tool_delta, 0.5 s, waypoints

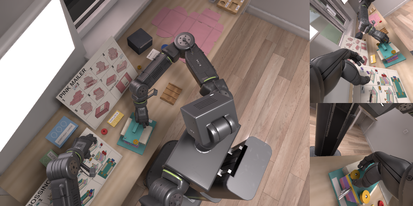R -26 1064 345, 1 100 0, 14 0 -99, 34, tips 13 12 105, 20 59 106, 5 58 105, -9 34 54, -18 32 49. L -228 855 161, 0 100 0, -17 0 -99, 40, tips 12 -13 104, 20 -66 105, 6 -66 105, -8 -34 55, -18 -33 50. Base. Camera 1178, 2 92 38, 100 -2 0

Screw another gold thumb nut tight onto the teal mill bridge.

R512497500500500500481t502509498i500500500m500500500r500500500l500500500 L500500500500500500499t500501500i500500500m500500500r500500500l500500500 B500500500
